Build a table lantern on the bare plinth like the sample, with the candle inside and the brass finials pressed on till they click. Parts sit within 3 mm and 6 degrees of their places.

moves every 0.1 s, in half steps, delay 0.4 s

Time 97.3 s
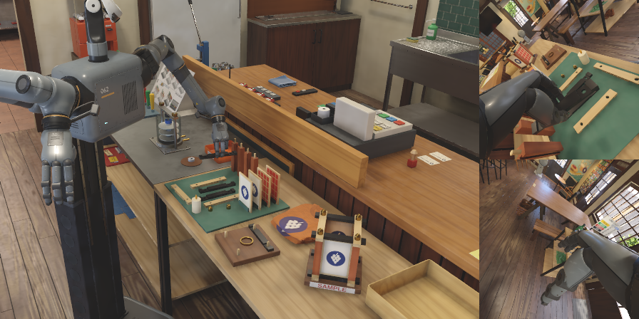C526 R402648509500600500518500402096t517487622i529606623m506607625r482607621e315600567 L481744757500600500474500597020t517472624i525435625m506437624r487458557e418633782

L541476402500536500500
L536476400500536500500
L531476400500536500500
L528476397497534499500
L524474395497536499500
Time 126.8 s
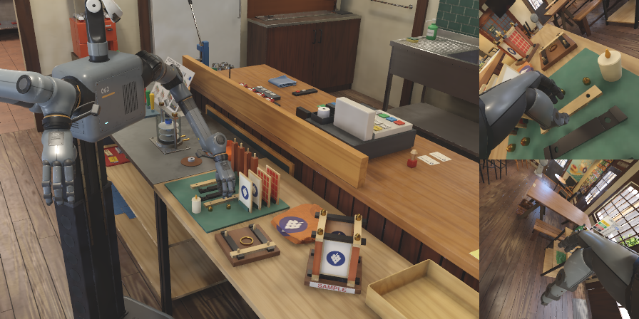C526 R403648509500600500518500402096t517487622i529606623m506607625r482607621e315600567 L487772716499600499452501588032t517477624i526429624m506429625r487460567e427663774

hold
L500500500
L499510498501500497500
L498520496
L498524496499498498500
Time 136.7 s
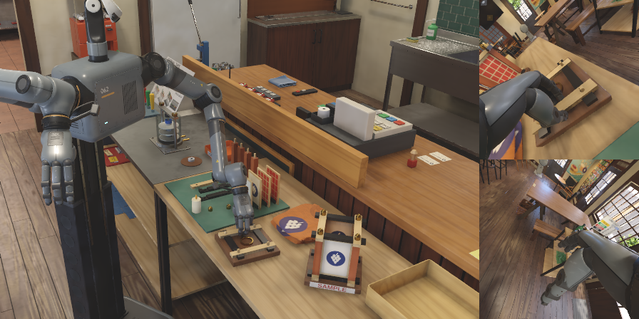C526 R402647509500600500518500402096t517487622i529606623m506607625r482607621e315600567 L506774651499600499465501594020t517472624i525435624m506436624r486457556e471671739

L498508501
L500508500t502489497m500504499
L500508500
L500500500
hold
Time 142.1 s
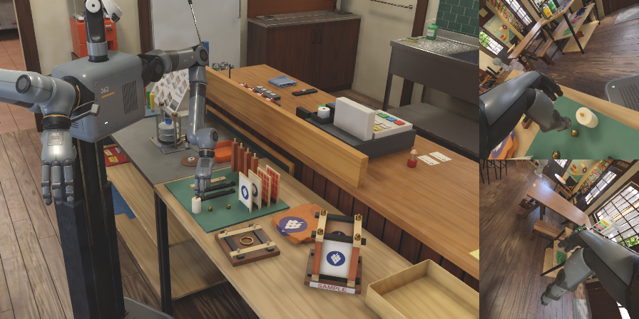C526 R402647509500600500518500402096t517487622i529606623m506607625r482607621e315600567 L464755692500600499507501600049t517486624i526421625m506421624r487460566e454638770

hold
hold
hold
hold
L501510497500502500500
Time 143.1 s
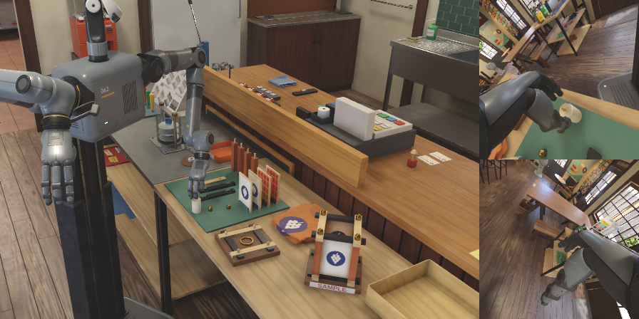C526 R403648509500600500518500402096t517487622i529606623m506607625r482607621e315600567 L459760696499600499512501599049t517486624i526421625m506421624r487460566e453641770

L501516502
hold
hold
hold
Lt500495500i500505500m500505500
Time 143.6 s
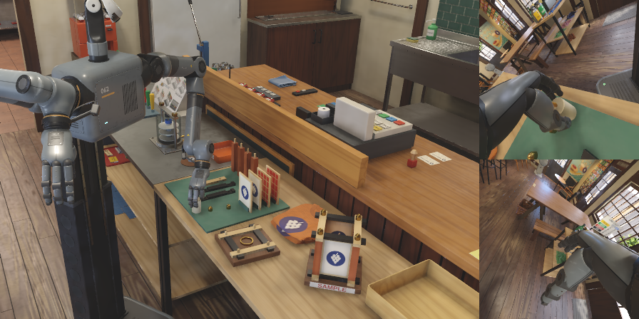C526 R403647509500600500518500402096t517487622i529606623m506607625r482607621e315600567 L459770696500600499513501599049t517486624i526421625m506421624r487460566e453650769

hold
Li500505500m500505500
Lt500495500i500505500m500505500
Li500505500m500505500
Lt500495500i500505500m500505500
Lt499500500i500505500m500499500
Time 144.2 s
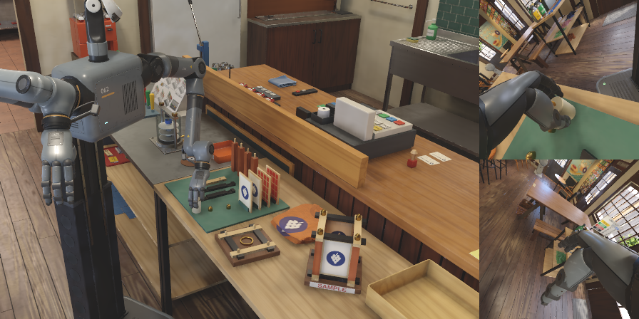C526 R403648509500600500518500402096t517487622i529606623m506607625r482607621e315600567 L459771696500600499513501599041t517482624i526425625m506425624r487460566e453650769

Li500505500m500499500
Lt500495499i500501500m500502500
Lt501489498i500502499m500505499r500500498
Lt502491498i500500499m500504499r500500497
Lt501494499i500502499m500503499
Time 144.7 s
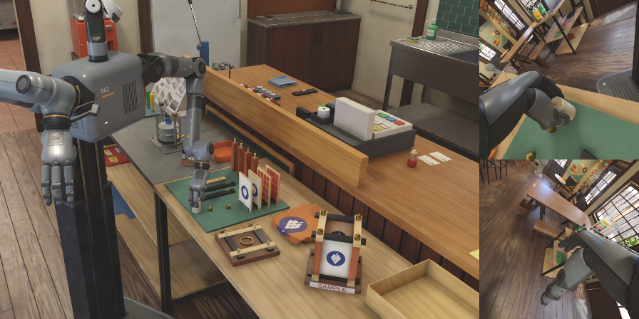C526 R403648509500600500518500402096t517487622i529606623m506607625r482607621e315600567 L459771696500600499513501599034t517480624i526431625m506429625r487460566e453650769

Lt501494499i500503499r500500497
Lt500493499m500504499r500500497
Li500504500
Lr500500497
hold
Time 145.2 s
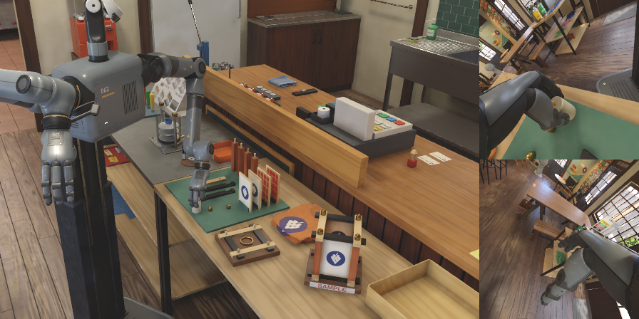C526 R403648509500600500518500402096t517487622i529606623m506607625r482607621e315600567 L459771696500600499513501599032t517478624i526430624m506429625r487460563e453650769

Lt501492499r500499497
hold
L500492500
L501478497r500499499
L514466484500496500500
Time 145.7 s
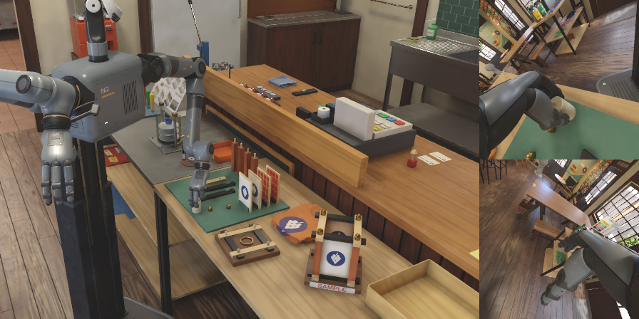C526 R403648509500600500518500402096t517487622i529606623m506607625r482607621e315600567 L459771696500600499513501599031t517478624i526431625m506429625r487460559e453650769

L534460461500492500500
L553464441500488500500
L565476428500486500500t501491498i500505498m500505498r500499500
L571486423500484500500t501490498
L572490420499484498500
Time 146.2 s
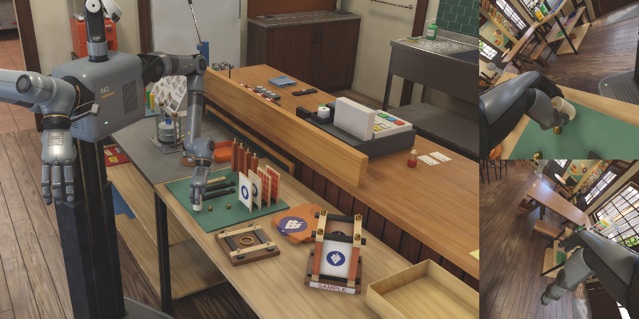C526 R403647509500600500518500402096t517487622i529606623m506607625r482607621e315600567 L461767695500600499512501599031t517478624i526431625m506429625r487458557e454647769

L572490420497484499500t501489498
L572490420499484498500m500505499r500500499
L572490420499484498500
L572490420499484498500
L572490420500484500500
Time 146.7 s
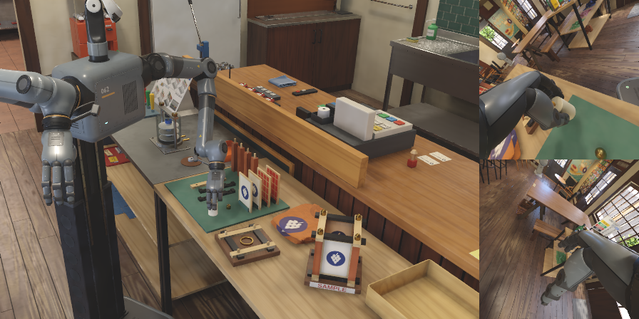C526 R403648509500600500518500402096t517487622i529606623m506607625r482607621e315600567 L479760673501600499498501600031t517478624i526431624m506430624r486457557e464649760

L572492420499484498500
L570500424499486498500
L562512432499486498500
L546522449499490498500
L522530476
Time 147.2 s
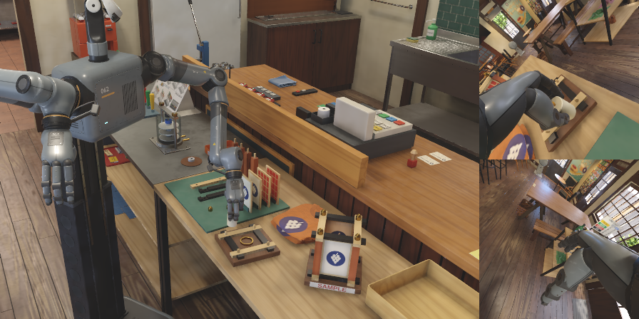C526 R403647509500600500518500402096t517487622i529606623m506607625r482607621e315600567 L497758653501600498484502599031t517478624i526431624m506430625r486457556e476655745

L506526495499498498500
hold
L499502503
hold
hold
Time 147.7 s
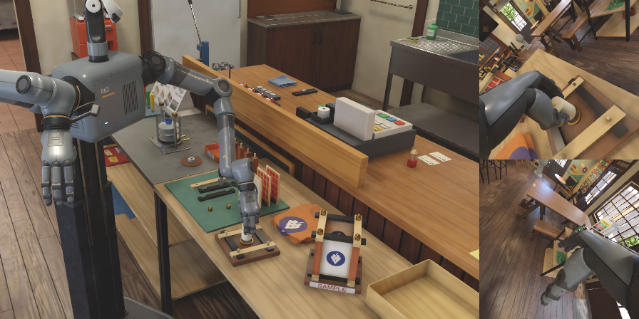C526 R403648508500600500518500402096t517487622i529606623m506607625r482607621e315600567 L511763637501600498474502597031t517478624i526431624m506430625r486457556e481661730

hold
hold
hold
hold
hold
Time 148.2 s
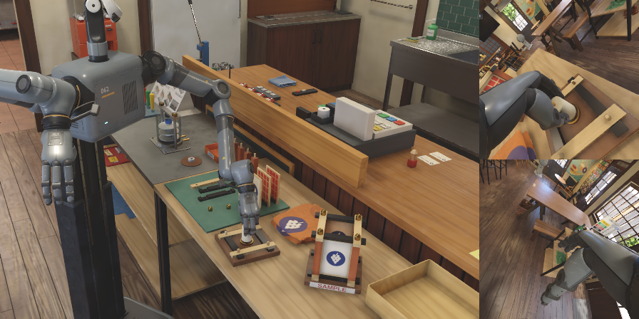C526 R403647509500600500518500402096t517487622i529606623m506607625r482607621e315600567 L511764638502600498474503596031t517478624i526431624m506430625r486457556e480663730

L500502500502500499500
hold
L500502500502500499500
L500502500
L498506501502500499500
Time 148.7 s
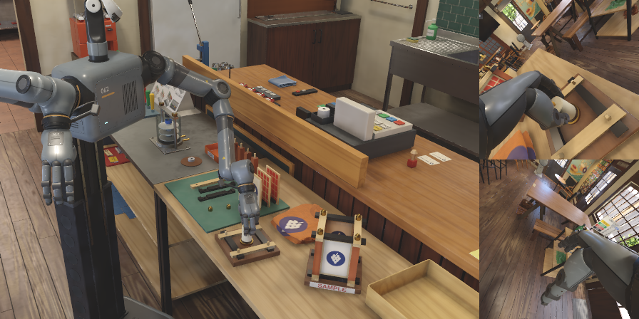C526 R403647509500600500518500402096t517487622i529606623m506607625r482607621e315600567 L511764638502600498474503596031t517478624i526431624m506430625r486457556e480663730

L498508501
L500510500
L500510500
L500510500
L500508500
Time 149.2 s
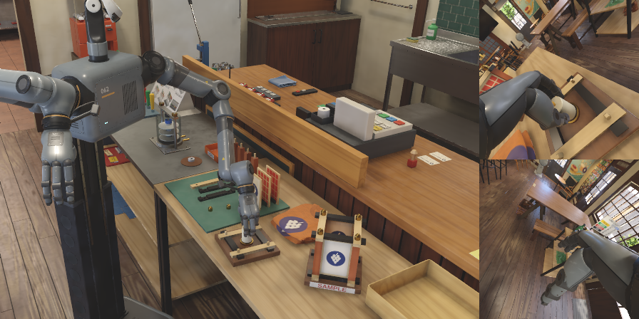C526 R403648509500600500518500402096t517487622i529606623m506607625r482607621e315600567 L511765638503600500474501596031t517478624i526431624m506430625r486457556e480664729

hold
hold
L500500500
hold
hold
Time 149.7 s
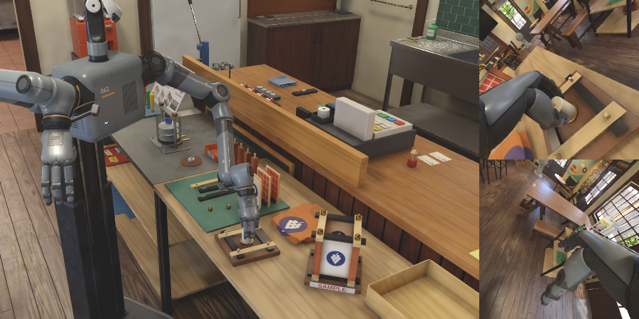C526 R403648509500600500518500402096t517487622i529606623m506607625r482607621e315600567 L511767637503600500474501596031t517478624i526431624m506430625r486457556e479666728

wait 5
Lt501493499i500503500m500504499
Lt500498500i500501500m500501500
Lt500501500i500499500m500499500
Lt500501500i500499500m500498500
Lt500502500i500498500m500498500
Lt500502500i500497500m500497500
Lt500506500i501493500m500494500r500501502
Lr500502506
Lr500502508
Lt500501500i500498500r500502506
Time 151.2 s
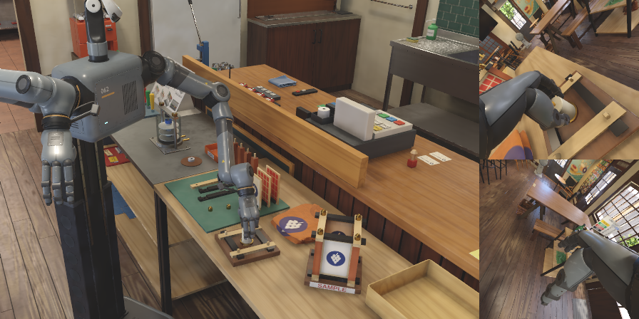C526 R403648509500600500518500402096t517487622i529606623m506607625r482607621e315600567 L511767637503600500474501596035t517480624i526429624m506427625r486457556e479666728

L500496500r500501505
L500484500r500500503
L500466500
L498436501
L498410501
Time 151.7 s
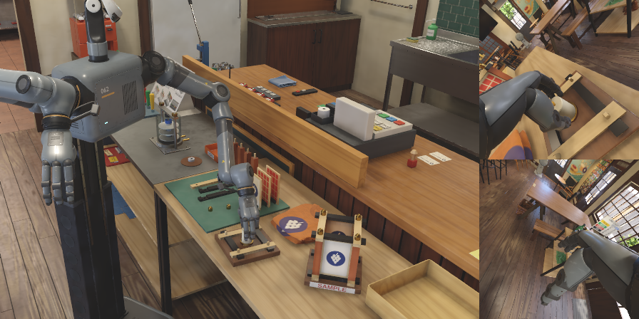C526 R403648509500600500518500402096t517487622i529606623m506607625r482607621e315600567 L511767637503600500474501596047t517485624i526422624m506422625r487460564e479666728

L499396503
L499392503500502500500
L496390506
L495388512501504502500
L492390520501506502500
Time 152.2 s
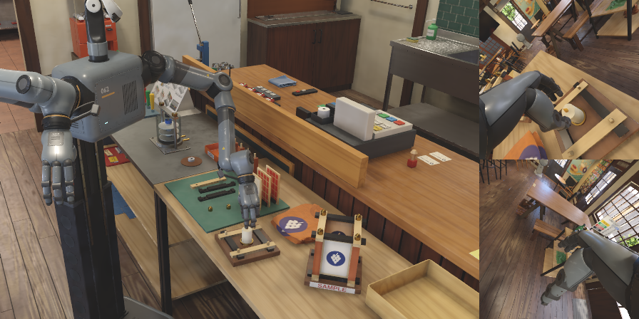C526 R403648509500600500518500402096t517487622i529606623m506607625r482607621e315600567 L511751638503600500474501596047t517485624i526422624m506422625r487460566e481657733

L489392528500510500500
L483402546501514502500
L476422565501520502500
L468460585501526502500
L463492598502530504500
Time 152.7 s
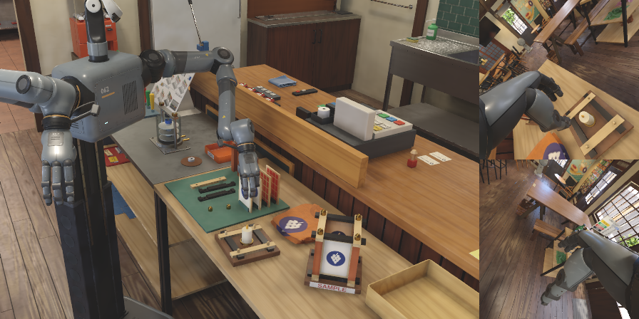C526 R403648509500600500518500402096t517487622i529606623m506607625r482607621e315600567 L510724640504600499477501597047t517485624i526422624m506422625r487460566e482634742

L466512603502532504500
L471520605501532502500
L477524607501534502500
L484522608501534502500
L490522612501534502500
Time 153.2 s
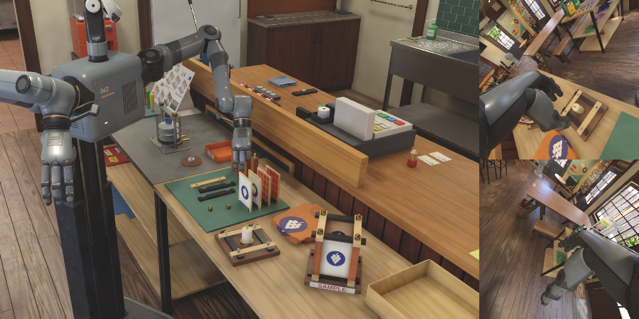C526 R402648509500600500518500402096t517487622i529606623m506607625r482607621e315600567 L502708663503600500500500600047t517485624i526422624m506422625r487460566e470616755

L495522612501534502500
L499524612501536502500
L506524613503536501500
L511524613503534501500
L515524613503534501500
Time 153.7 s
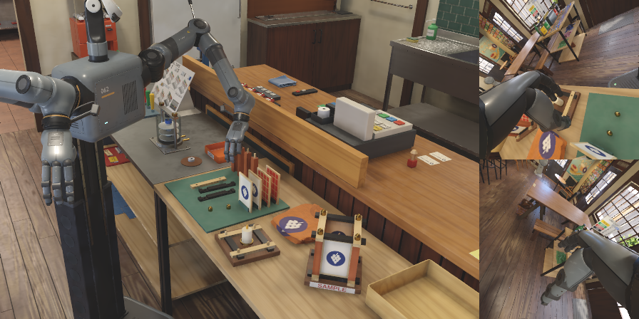C526 R403648509500600500518500402096t517487622i529606623m506607625r482607621e315600567 L497714692502600499531501595047t517485624i526422624m506422625r487460566e458611764

L521524612501534502500
L524524613503534501500
L527522609503532501500
L533522609503532501500e535524481
L537522607502534499500e541528475
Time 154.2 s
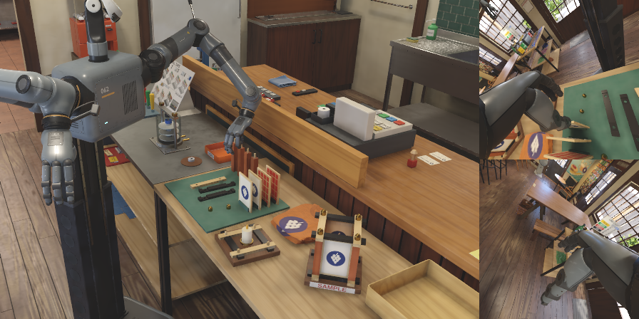C526 R403648509500600500518500402096t517487622i529606623m506607625r482607621e315600567 L499720722501600499560501580047t517485624i526422624m506422625r487460566e457612765

L538524601502532499500
L534536592503528501500
L532544574502524499500
L519544544502514499500
L507536519
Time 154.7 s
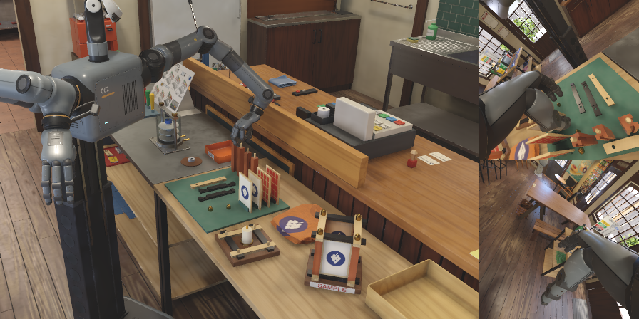C526 R403647509500600500518500402096t517487622i529606623m506607625r482607621e315600567 L508726751500600498581501558047t517485624i526422624m506422625r487460566e465618761

L500520504
hold
hold
L500500500
hold
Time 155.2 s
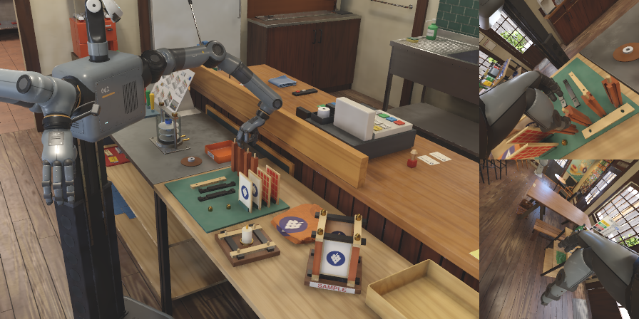C526 R403647509500600500518500402096t517487622i529606623m506607625r482607621e315600567 L513736764499600498589502547047t517485624i526422624m506422625r487460566e474631754

hold
hold
L500500500
L500502500500502500500t500496500i500503500m500504500
Re502500499 L501512497500504500500t500495500i500504500m500505500e498514501
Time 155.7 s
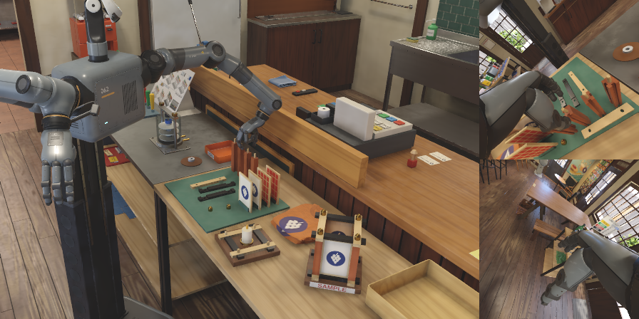C526 R402648509500600500518500402096t517487622i529606623m506607625r482607621e315600567 L513736764500600499588501547047t517485624i526422624m506422625r487460566e474631754

L502526495502506499500t500495500i500504500m500505500e502526499
L503546496i500501500m500501499e506540490
L503558501t500494499i500503500m500503499r500500499e508556485
L501552502t500499500i500500501m500501500r500500501e505554487
L500538500t500496499i500502500m500503500r500500499e500540491
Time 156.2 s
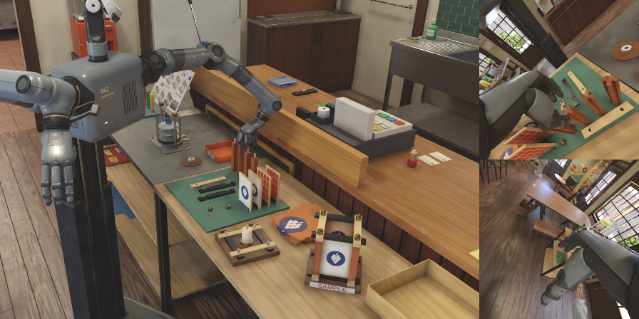C526 R402648509500600500518500402096t517487622i529606623m506607625r482607621e315600567 L513738764500600499589501545040t517482624i526425624m506426625r487460566e474633754

L500520500t500502500m500499500r500500501
L498504501i500501500m500499500
hold
hold
Lt500497500i500504500m500503500
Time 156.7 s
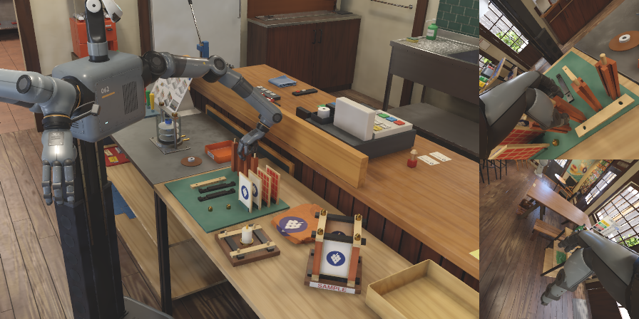C526 R403647509500600500518500402096t517487622i529606623m506607625r482607621e315600567 L514751763499600499590501544033t517477623i526427625m506429624r487460566e475645751

Lt500495500i499506499m500504500
Li499506499m500504500
Lt500496500i500505500m500504500
Lt500497500m500504500
Lt500497500i500504500m500504500
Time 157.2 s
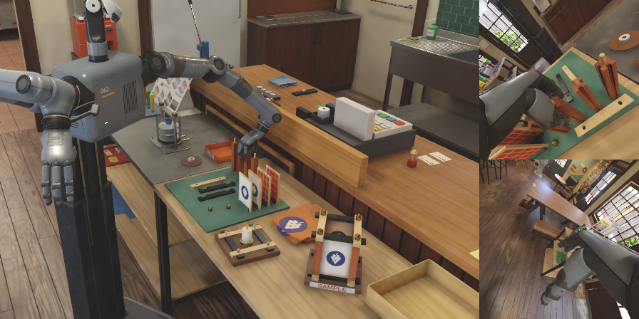C526 R403648509500600500518500402096t517487622i529606623m506607625r482607621e315600567 L513751764500600500590500544032t517478623i526429625m506429624r487460567e475645751

Lt500496500i500501500m500504500
Lt500501500m500504500
Lt500499500i500501500m500499500
Lt500492498i500505499m500502499r500500499
Lt501484496i499507498m500505498r500500497
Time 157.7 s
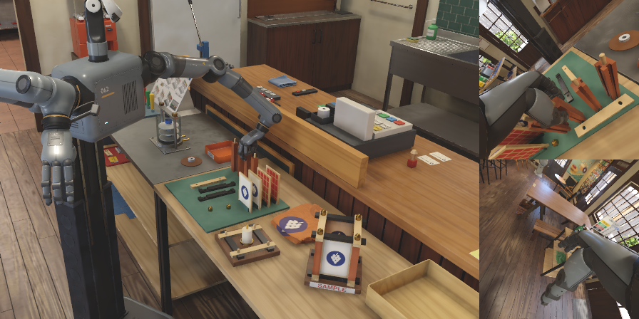C526 R403648509500600500518500402096t517487622i529606623m506607625r482607621e315600567 L513751763500600500590500544022t517473624i525435625m506435624r487460567e475645751

Lt502481494i499509497m500508497
Li499510497m500508497r500500497
Lt502483495m500509497r500500497
Lr500500497
Lm500508497r500500497
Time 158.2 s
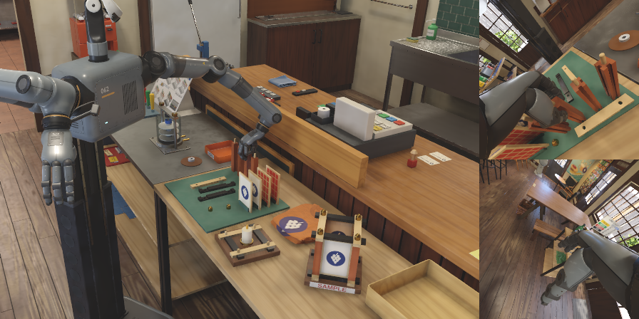C526 R403648509500600500518500402096t517487622i529606623m506607625r482607621e315600567 L513751763500600500590500544019t516472623i525436625m506436624r487460566e475645751

hold
Lt502486496i499509497m500507497r500500497
Lt502488497i499507498m500505498
L500496500r500499498
L500484500r500499498
L497468495
